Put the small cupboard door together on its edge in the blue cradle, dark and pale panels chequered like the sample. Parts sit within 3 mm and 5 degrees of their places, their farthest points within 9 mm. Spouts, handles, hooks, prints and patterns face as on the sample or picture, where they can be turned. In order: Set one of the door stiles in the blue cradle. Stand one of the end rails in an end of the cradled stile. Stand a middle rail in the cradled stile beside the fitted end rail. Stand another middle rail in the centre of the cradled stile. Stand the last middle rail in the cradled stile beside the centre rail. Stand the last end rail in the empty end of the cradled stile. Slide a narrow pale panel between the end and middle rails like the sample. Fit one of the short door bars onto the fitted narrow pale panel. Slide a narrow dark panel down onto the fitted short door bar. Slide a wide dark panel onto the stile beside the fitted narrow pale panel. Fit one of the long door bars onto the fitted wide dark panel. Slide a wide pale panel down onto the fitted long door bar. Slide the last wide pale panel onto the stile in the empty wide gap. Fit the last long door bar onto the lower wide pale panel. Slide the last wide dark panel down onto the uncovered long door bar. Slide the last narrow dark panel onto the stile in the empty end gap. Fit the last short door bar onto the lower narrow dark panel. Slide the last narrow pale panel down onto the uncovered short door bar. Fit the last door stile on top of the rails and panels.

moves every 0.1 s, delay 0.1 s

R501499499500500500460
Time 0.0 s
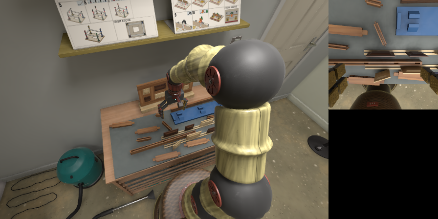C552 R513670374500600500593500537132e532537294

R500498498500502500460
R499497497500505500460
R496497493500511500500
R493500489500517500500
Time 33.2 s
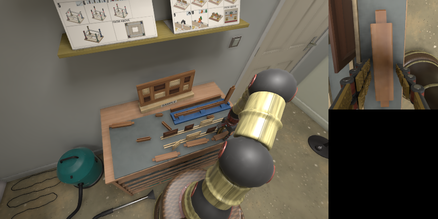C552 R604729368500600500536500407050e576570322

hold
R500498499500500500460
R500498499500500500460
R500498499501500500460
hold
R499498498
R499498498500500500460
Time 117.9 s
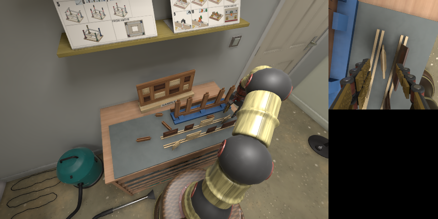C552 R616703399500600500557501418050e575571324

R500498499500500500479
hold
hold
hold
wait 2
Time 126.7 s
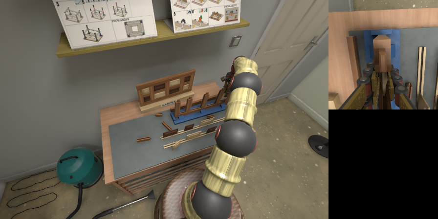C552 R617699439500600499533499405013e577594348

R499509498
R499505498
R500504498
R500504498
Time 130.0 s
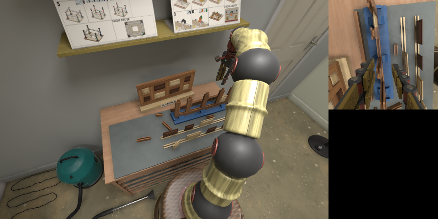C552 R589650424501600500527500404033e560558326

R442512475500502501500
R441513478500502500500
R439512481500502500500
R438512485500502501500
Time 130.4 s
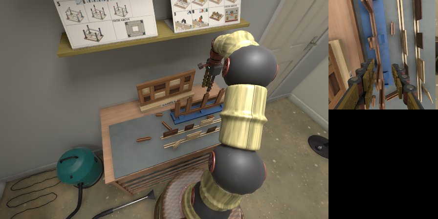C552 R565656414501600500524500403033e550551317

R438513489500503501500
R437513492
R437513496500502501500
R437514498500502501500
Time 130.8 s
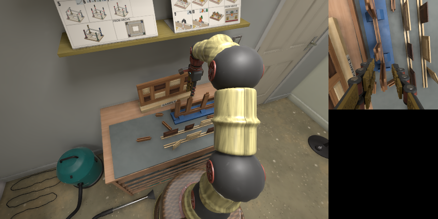C552 R536662410501600500520500402033e538550314

R438517500500503501500
R440521502
R444526503500502501500
R450534504500502501500
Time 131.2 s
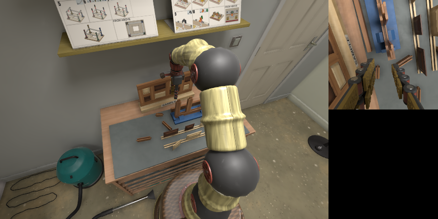C552 R514670411501600499517499402033e531552317

R455540504500503501500
R462547502
R469551502501502501500
R479555501501502501500
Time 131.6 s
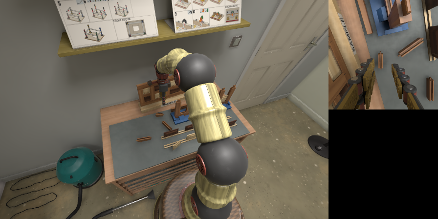C552 R496688412502600499514498401033e522561325

R485554501501502501500
R491547502501502501500
R495538501
R499525500501501501500
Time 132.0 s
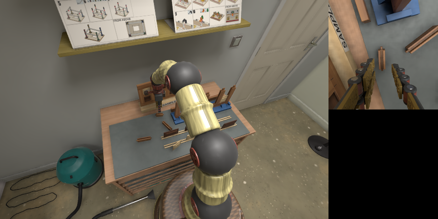C552 R490709412502600499511498401033e516572334

R501514500
R502506499
hold
hold
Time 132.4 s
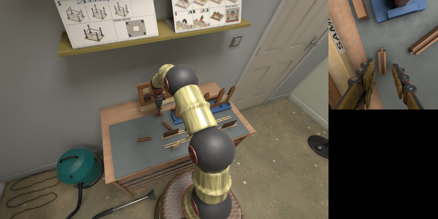C552 R490715412501600499510499401033e515577336

R501498500
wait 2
R502499500
R503499501
hold
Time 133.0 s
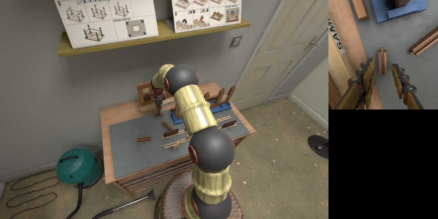C552 R490715413501600499510499401033e515577337

hold
hold
R500502498
R500506498
R501513499
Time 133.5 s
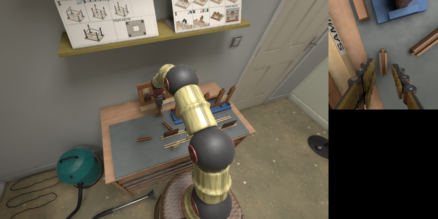C552 R490716413501600499510499401033e515577337

R501517500500501500500
R501520499
R501518499
R501514499
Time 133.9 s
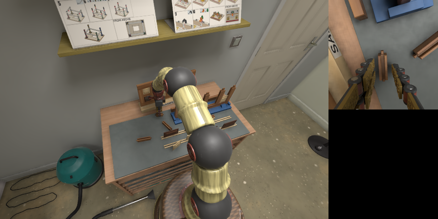C552 R490723412501600499510499400033e514582339

R501509499
hold
R501501499
hold
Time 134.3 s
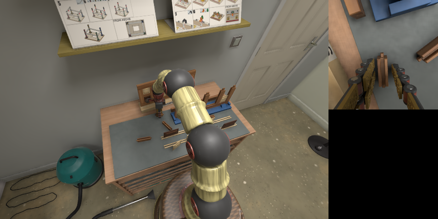C552 R490728412501600499510499400033e514584341

hold
R501498499501500500476
Re501513496
hold
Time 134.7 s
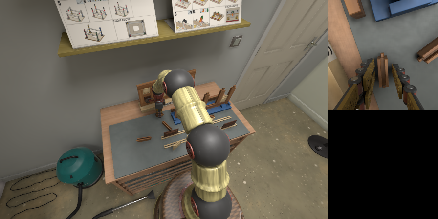C552 R490728412501600500510500400033e514585340

hold
Re502512499
Re502512499
hold
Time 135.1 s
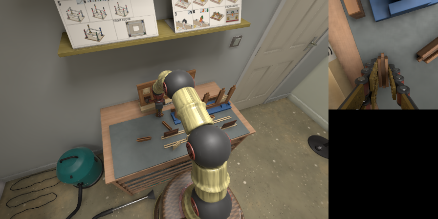C552 R490728412501600500510500400018e514585340

R501498499
hold
R501497499
R501495499
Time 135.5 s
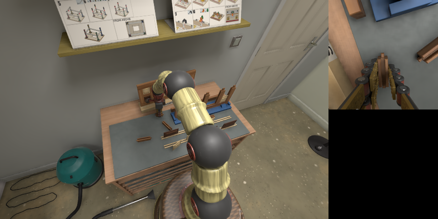C552 R490728412501600500510500400017e514585340

R501489499
R501482499
R502471499499499500500
R504461498
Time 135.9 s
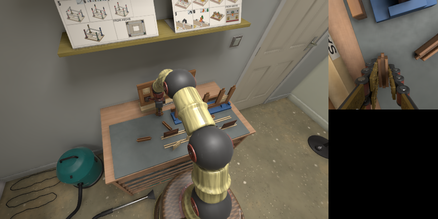C552 R491721412501600500510500400017e515581337

R506450498500498500500
R509442496
R513437495500498499500
R517437493499498499500
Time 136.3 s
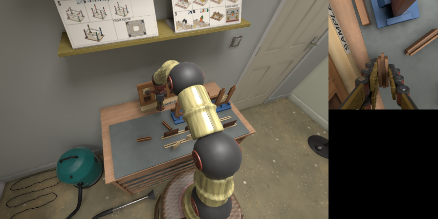C552 R493702411501600501512501401017e518571331

R523438491499498499500
R528440490499498499500
R535446487499498499500
R540450485500498499500
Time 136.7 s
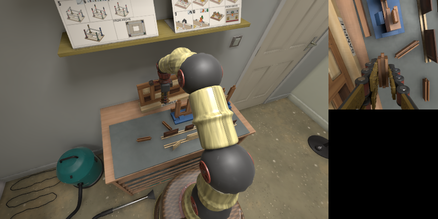C552 R504675407502600501516500401017e526555317

R546457482500498499500
R551462481499498498500
R555469480
R558474481499498499500
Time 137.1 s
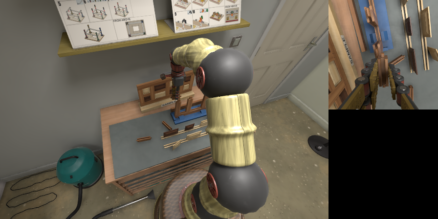C552 R524660401503600501518500402017e534546305

R561478482500498499500
R562479485500498498500
R563480490499498498500
R563480496499498498500
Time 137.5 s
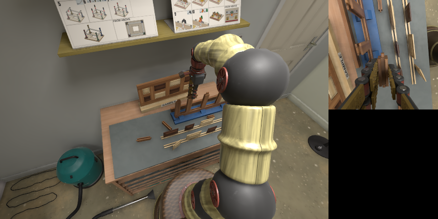C552 R545652395503600501521501402017e540543298

R563481503499498498500
R562480510500498498500
R559480517500498498500
R557480523500498498500
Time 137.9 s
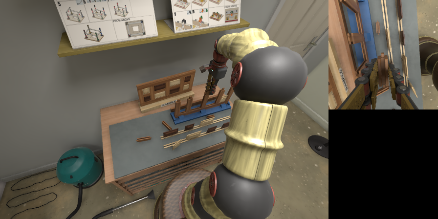C552 R570645398504600501524500403017e547542299

R554481530500498498500
R551482536501498498500
R547486541
R544492543501498499500
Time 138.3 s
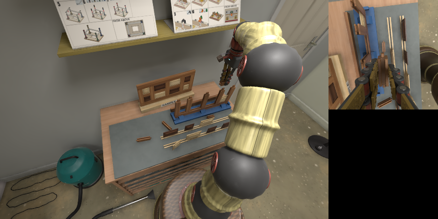C552 R592638411505600501526499404017e555547310

R541502543501498499500
R539513541501498498500
R533526536501498498500
R528537530502498498500
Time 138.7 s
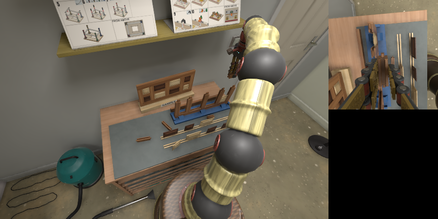C552 R608640429506600501529499404017e565559328

R520545523502498499500
R514548516502498499500
R508545509501498499500
R505537505
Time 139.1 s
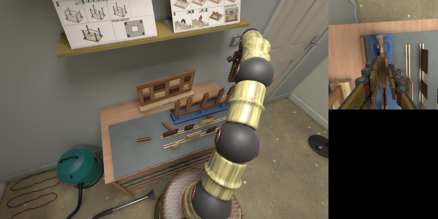C552 R617661438507600502532499405017e572575340

R502526502501499499500
R500516499
R499506499
Re500514503
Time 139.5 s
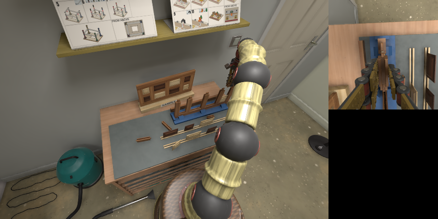C552 R617670439508600502533500405017e573577341

hold
hold
R500502498
R500506498
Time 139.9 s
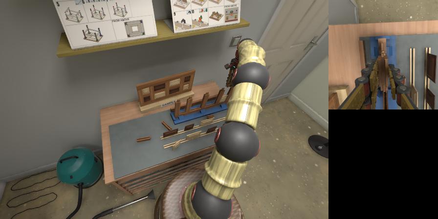C552 R617670439508600503533500405017e573578342

R500508498500500501500
R500507499
R500507499
R499507498
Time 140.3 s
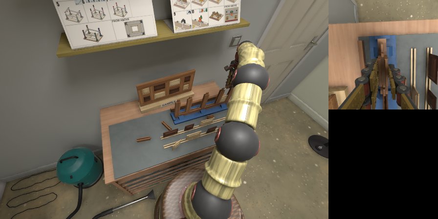C552 R618674439507600502533500405017e573580342

R499505498
R499503498
R499500498
R497499498
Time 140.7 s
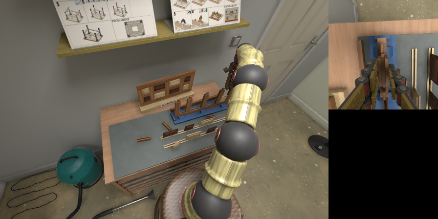C552 R618676439507600502533500405017e574581343

R497499498
R498501498
R499504498
R500505498
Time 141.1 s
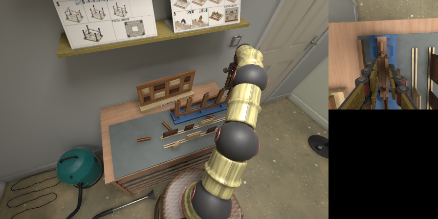C552 R617677439507600503533500405017e573581343

Re500511503
hold
hold
hold
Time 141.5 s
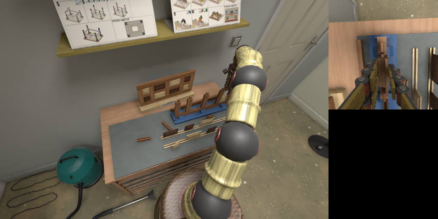C552 R617679439507600503533500405017e573582343

R500503499500500501500
R501507499499500503500
R501510499
R501512499
R500517498500499501500
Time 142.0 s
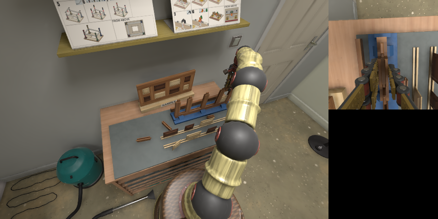C552 R618682440504600502533500405017e575585344

R500523498500499502500
R500526499499500503500
R500526499
R500521499499500502500
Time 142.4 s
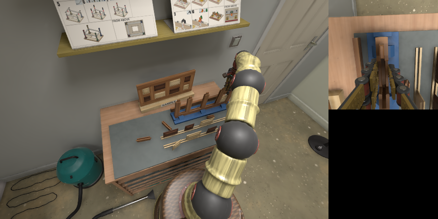C552 R618690440501600501533500406017e577591347

R500516498
R500511498
R500508498
R500507498
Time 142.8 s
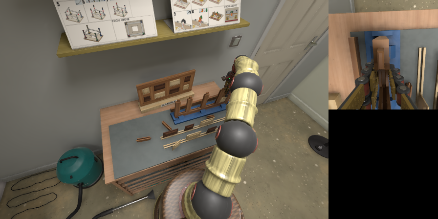C552 R618696440500600500533500406017e578593348

R500507499
hold
hold
hold
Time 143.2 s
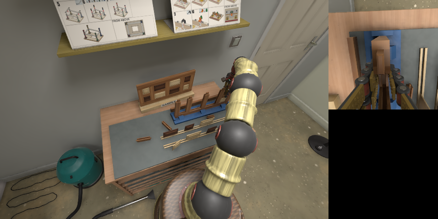C552 R618698440499600500533500406017e578594349

R500502498501500499514
hold
hold
R500502499500500499500
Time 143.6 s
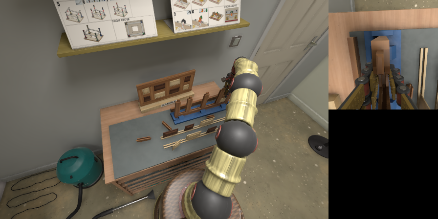C552 R618698440499600500533501406017e578594348

hold
hold
hold
R499498498
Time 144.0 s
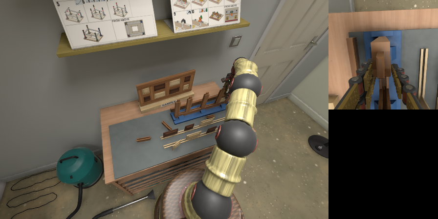C552 R618700439499600500533500405031e578595348

R498493497
R498489497
R499480499
R500471499
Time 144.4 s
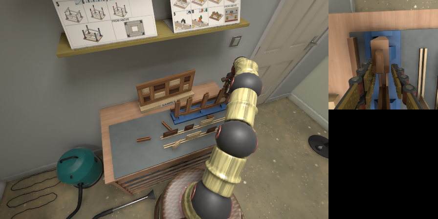C552 R618697439500600500533500406031e578593347

R500459499
R498448496
R496442492
R493441487
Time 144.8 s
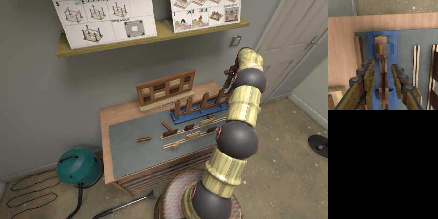C552 R617677438500600501533501406031e576583343

R489450479
R485463470
R480480461
R477496454
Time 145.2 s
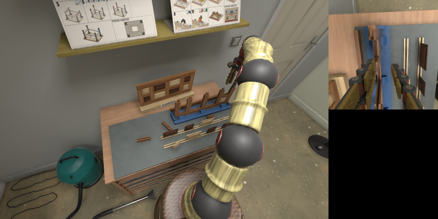C552 R613662430500600501533501406031e572572336

R474512450
R474524449
R474532450
R475536452
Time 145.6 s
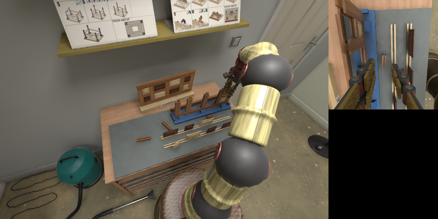C552 R603669410500600501533501406031e565559322

R475538453
R476539454
R477539455
R479539459
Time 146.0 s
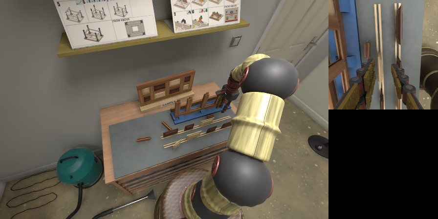C552 R593685391500600501533501405031e561555312

R482536465
R486531472
R490523480
R493515487
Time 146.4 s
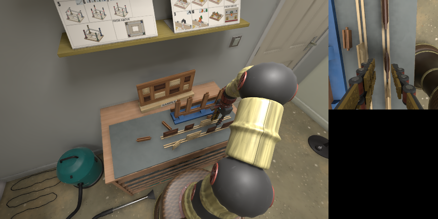C552 R587700378500600500533500405031e559556309

R496508493
hold
hold
hold
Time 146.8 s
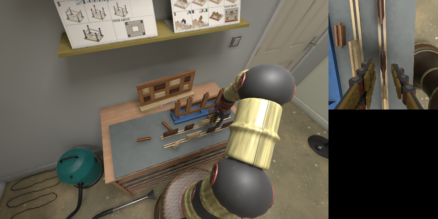C552 R585704376500600500533500405031e559557309

hold
hold
R499498498
R498498498
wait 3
